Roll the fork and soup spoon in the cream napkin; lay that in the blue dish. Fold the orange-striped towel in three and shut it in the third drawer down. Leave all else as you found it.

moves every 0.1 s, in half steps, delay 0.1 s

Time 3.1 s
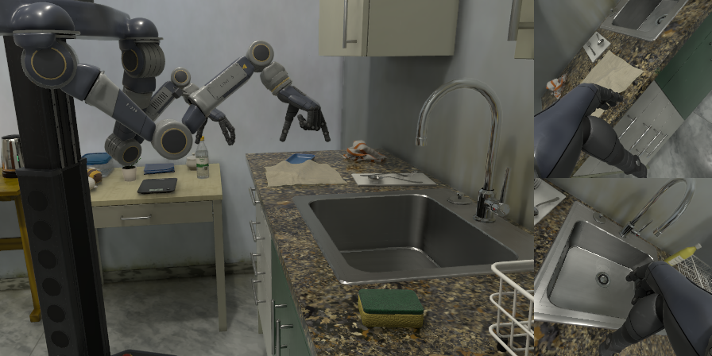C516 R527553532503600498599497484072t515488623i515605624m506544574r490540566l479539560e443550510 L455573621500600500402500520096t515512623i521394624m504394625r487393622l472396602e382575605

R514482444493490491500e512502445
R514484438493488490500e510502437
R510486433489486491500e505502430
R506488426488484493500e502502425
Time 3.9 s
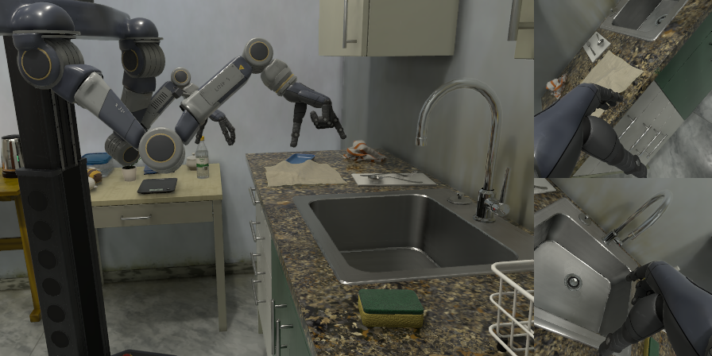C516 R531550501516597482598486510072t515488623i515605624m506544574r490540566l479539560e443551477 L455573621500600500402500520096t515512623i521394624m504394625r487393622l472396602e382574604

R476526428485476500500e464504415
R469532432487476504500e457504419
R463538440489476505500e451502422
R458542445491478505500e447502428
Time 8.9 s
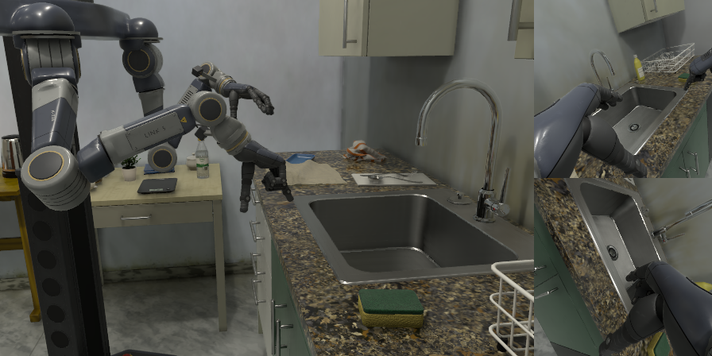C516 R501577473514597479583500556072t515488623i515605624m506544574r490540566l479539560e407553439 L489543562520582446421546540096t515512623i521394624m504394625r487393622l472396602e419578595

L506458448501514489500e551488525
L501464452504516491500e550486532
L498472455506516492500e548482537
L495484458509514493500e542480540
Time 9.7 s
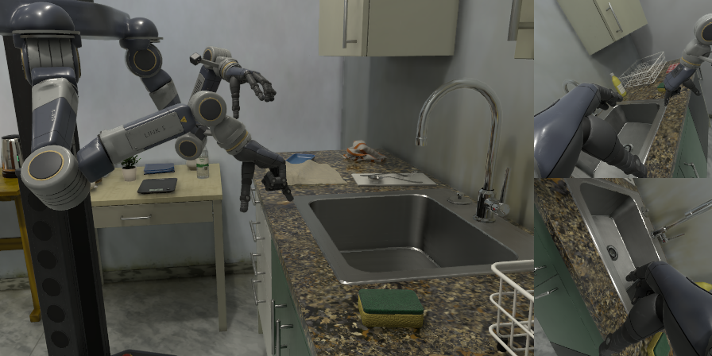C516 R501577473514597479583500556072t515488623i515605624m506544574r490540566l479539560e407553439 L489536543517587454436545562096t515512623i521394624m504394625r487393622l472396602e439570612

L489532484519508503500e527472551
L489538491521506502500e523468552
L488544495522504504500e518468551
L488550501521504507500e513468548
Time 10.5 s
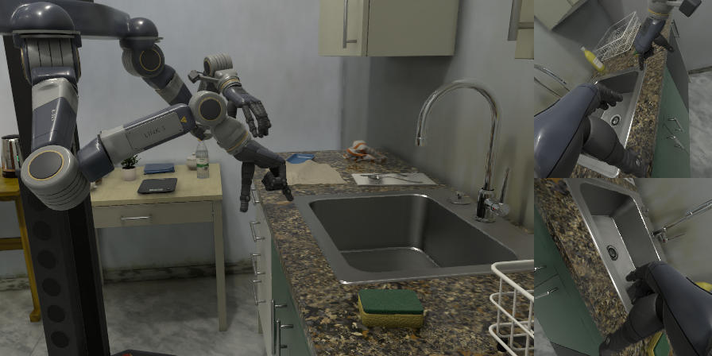C516 R501577473514597479583500556072t515488623i515605624m506544574r490540566l479539560e407553439 L485557544506598483436517575096t515512623i521394624m504394625r487393622l472396602e445557633

L489552526517498510500e501470535
L489548528517496508500e501472533
L489544528517496508500e501474527
L489538526515498508500e500476523
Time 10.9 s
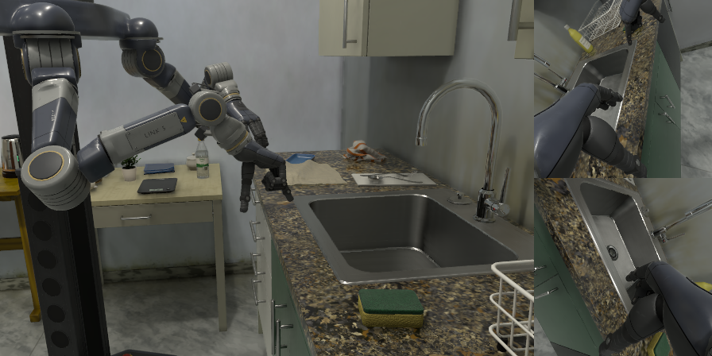C516 R501577473514597479583500556072t515488623i515605624m506544574r490540566l479539560e407553439 L482568551500600496434502575096t515512623i521394624m504394625r487393622l472396602e445551640

L490534524512498507500e500480521
L490530524510498506500e498484517
L491524519507498504500e498486515
L494516514507498502500e499488511
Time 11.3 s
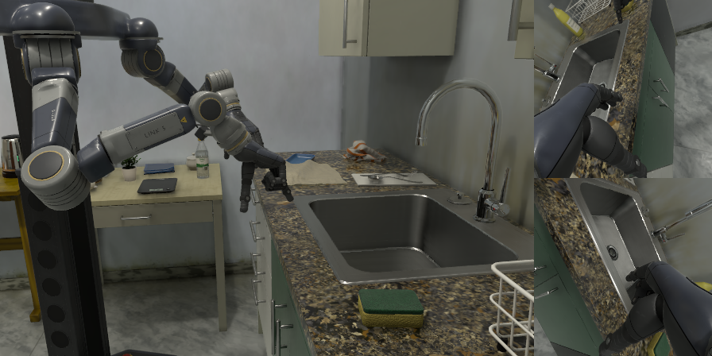C516 R501577473514597479583500556072t515488623i515605624m506544574r490540566l479539560e407553439 L480575556495600504433494574096t515512623i521394624m504394625r487393622l472396602e444547645

L494510510505498503500e500492506
L495506505e501498502
hold
hold
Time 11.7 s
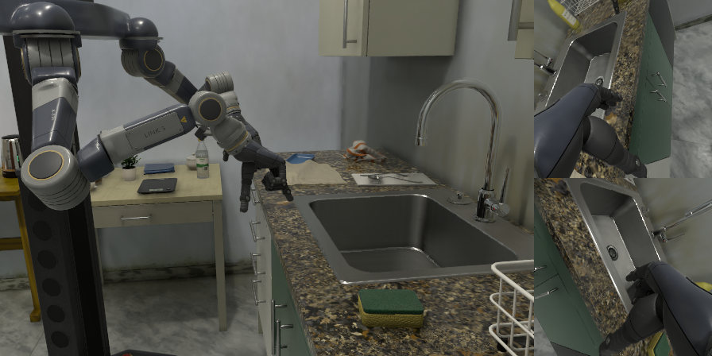C516 R501577473514597479583500556072t515488623i515605624m506544574r490540566l479539560e407553439 L480576557494600506432491573096t515512623i521394624m504394625r487393622l472396602e444546645

L498498501
hold
hold
hold
L496498501
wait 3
B502501503
B506505512
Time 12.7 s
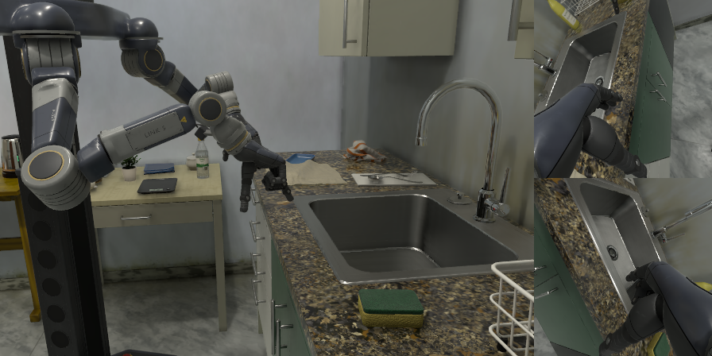C516 R501577473514597479583500556072t515488623i515605624m506544574r490540566l479539560e407553439 L480576558494600506432491573096t515512623i521394624m504394625r487393622l472396602e444546646

B511510524
B516516535
B522521545
B526525555
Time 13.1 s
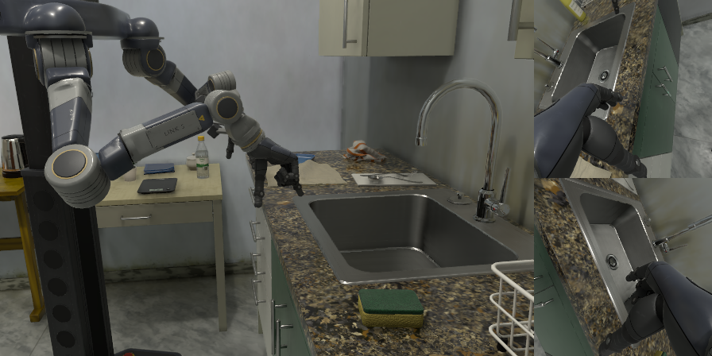C516 R513577487516597480578500562072t515488623i515605624m506544574r490540566l479539560e426553448 L485576569493600506427491567096t515512623i521394624m504394625r487393622l472396602e442546657

B529528563
B532531568
B534533573
B534534576
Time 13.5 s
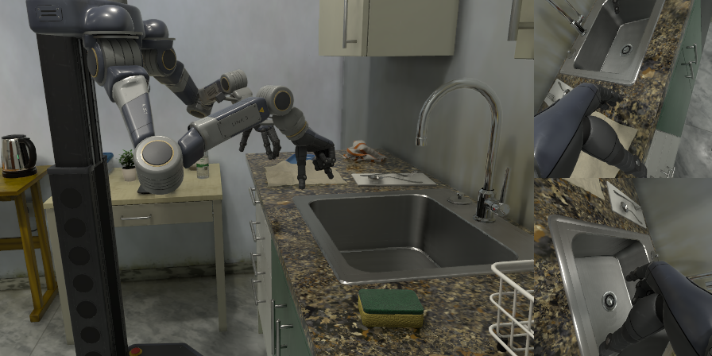C516 R538577525519597483564500576072t515488623i515605624m506544574r490540566l479539560e461553471 L494576601492600504415491552096t515512623i521394624m504394625r487393622l472396602e434546679

B534535577
B535535576
B534534573
B531531569
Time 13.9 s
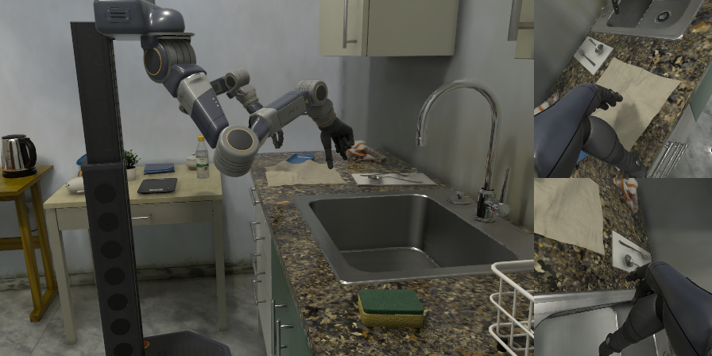C516 R556577577523597488545500589072t515488623i515605624m506544574r490540566l479539560e494553505 L496576640491600502405491530096t515512623i521394624m504394625r487393622l472396602e419546701

B528528562
B525524554
B521520545
B516515535
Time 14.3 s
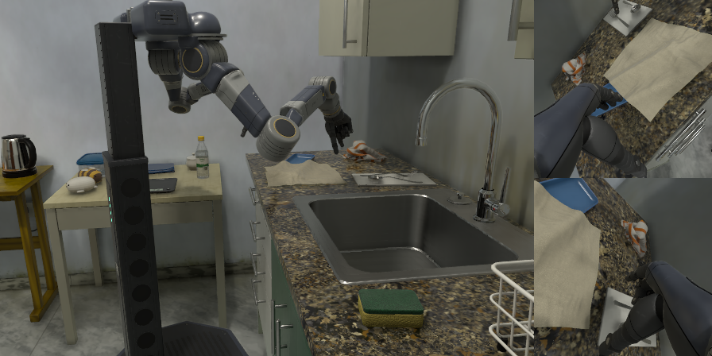C516 R561577619525597492528501596072t515488623i515605624m506544574r490540566l479539560e512553534 L491576670491600501401491513096t515512623i521394624m504394625r487393622l472396602e405546715

B511510524
B506505512
hold
hold
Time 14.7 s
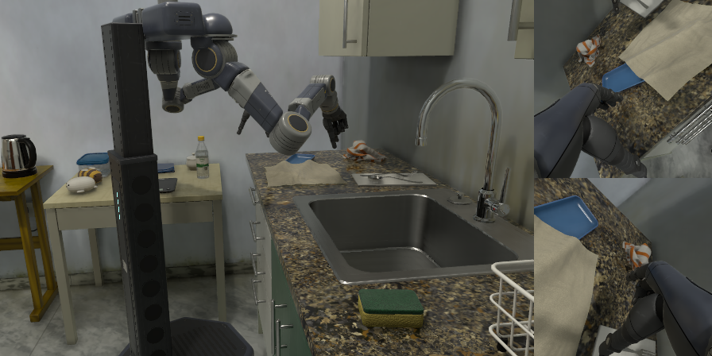C516 R561577633525597494522501598072t515488623i515605624m506544574r490540566l479539560e516553543 L488576680491600500401491507096t515512623i521394624m504394625r487393622l472396602e401546718

hold
hold
hold
hold
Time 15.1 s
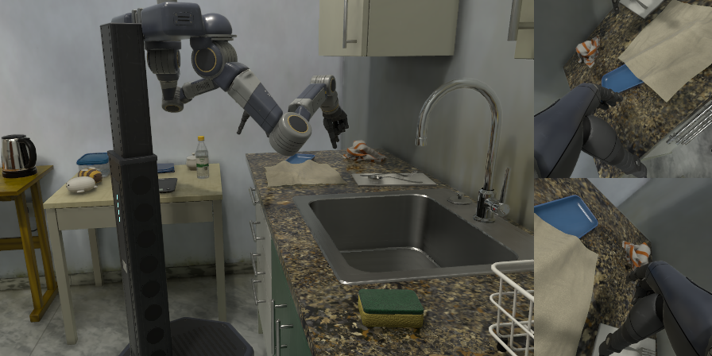C516 R562577632525597494522500598072t515488623i515605624m506544574r490540566l479539560e516553543 L488576678491600500401491507096t515512623i521394624m504394625r487393622l472396602e401546718

hold
hold
hold
R540510492t500508502i500486502 L505512478t500492501i500508501m500508500r500508500l500506503
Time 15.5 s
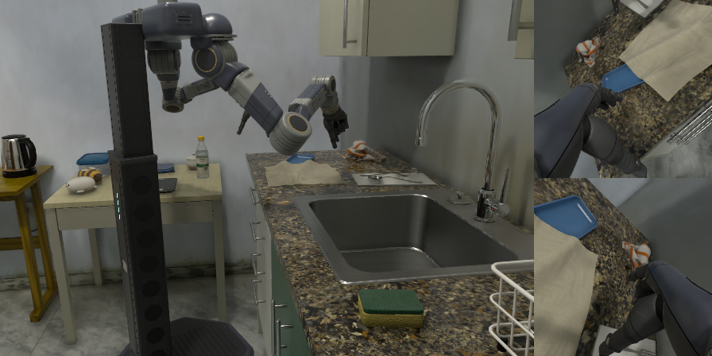C516 R562577632525597494522500598072t515488623i515605624m506544574r490540566l479539560e516553543 L488576679491600500401491507096t515512623i521394624m504394625r487393622l472396602e401546718

R582522487t500512501i500483498 L513526459t500489501i500512501m500512500r500512500l500509505
R598526482t500511501i500485496 L516532452t500487501i500513500m500512500r500512500
R599526480t500509498i500488485 L516530449500502500500t500488500i500511500m500512500r500512500l501506503
R596524481501502498500t500509493i501489485 L513528450t500488500i500512500m500512500r500512500l501509503
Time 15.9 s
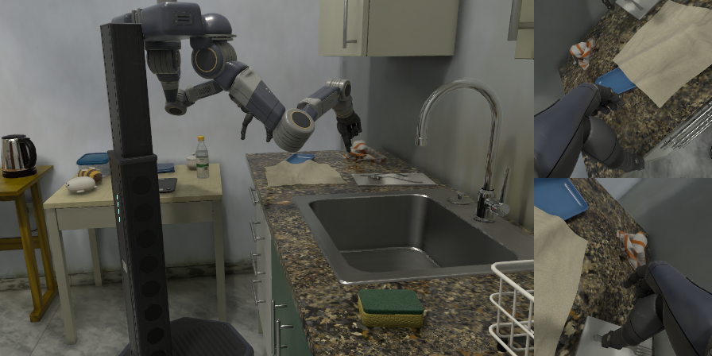C516 R579582629524597494522501598050t515500625i515586621m506544574r490540566l479539560e521549546 L491582671491600500401491507077t515499624i521409625m504407625r488406622l472404607e408551715

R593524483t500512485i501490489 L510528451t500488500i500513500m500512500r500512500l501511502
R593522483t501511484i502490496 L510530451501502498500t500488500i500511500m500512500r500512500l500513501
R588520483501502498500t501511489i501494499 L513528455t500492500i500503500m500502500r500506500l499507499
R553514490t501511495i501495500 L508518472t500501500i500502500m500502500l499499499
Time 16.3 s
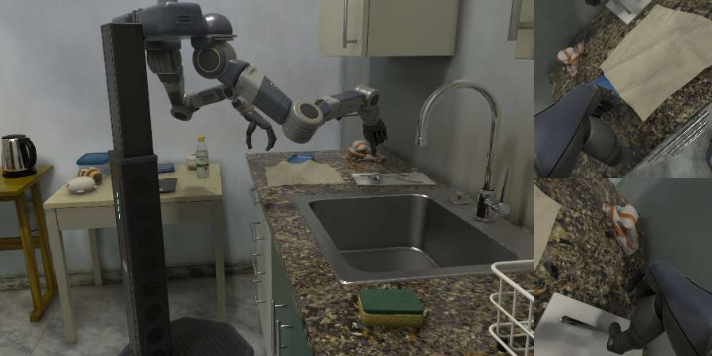C516 R600587626524597494523500597028t516515609i517572608m506544574r490540566l479539560e527544553 L494588660491600501401491508047t515484625i521423625m504422625r488422622l473420610e415555711

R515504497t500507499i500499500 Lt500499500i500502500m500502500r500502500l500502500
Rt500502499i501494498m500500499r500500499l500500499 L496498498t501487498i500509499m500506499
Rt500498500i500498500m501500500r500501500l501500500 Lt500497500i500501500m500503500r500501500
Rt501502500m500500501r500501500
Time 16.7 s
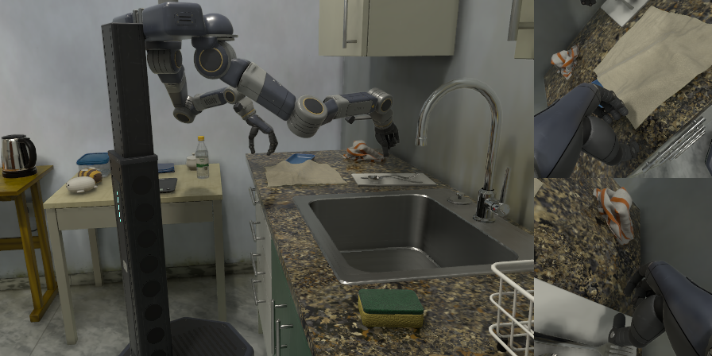C516 R605589625525597494523500597017t517523606i518567606m506544574r490540566l478539559e528543554 L495590658491600501401491508035t516477624i521429625m504425625r488424622l473422609e416556710

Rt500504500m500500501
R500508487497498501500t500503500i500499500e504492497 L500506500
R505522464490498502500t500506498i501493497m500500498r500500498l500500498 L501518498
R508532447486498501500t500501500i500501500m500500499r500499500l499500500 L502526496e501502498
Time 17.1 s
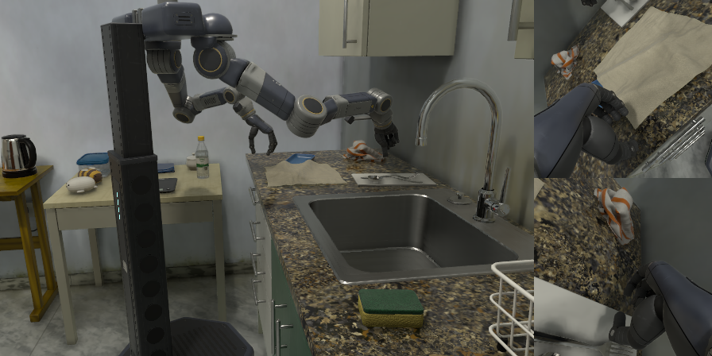C516 R605590623525597492523502597014t517526606i517566607m506544574r490541566l479539560e528542553 L495591658492600501401492508041t515481625i521425625m504425625r488424622l473422609e415556710

R505536444485498503500m500500501 L503530495
R503536452486498504500m500500501r500500501l500500501 L503528495
R502534467490498502500 L501530498
R500532482 L500528500
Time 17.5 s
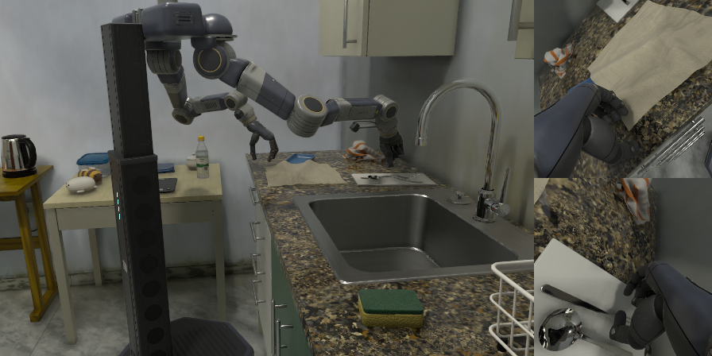C516 R607598611523596483521512597014t517527606i517568607m506544574r490540566l478539559e528543553 L496597656491600501401491509041t515481625i521425625m504425625r488424622l473422609e415558709

R499530493497500501500 L498528499
R496522498 L498520499
hold
L497500501
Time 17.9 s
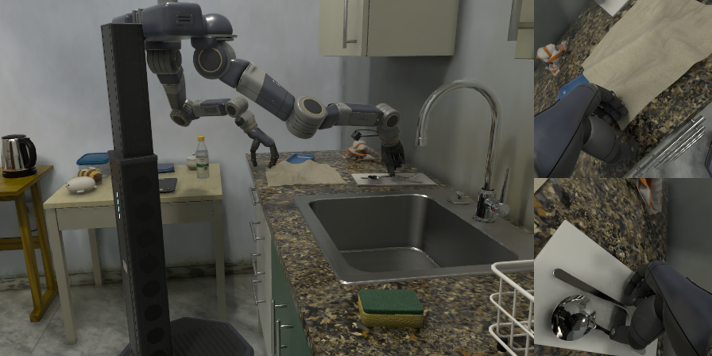C516 R607604610522596481521514597014t517526606i517568607m506544574r490540566l478539560e527544554 L496603656492600501401492508041t515481625i521425625m504425625r488424622l473422609e414559708

Li500499500m500499500
R498500499
hold
hold
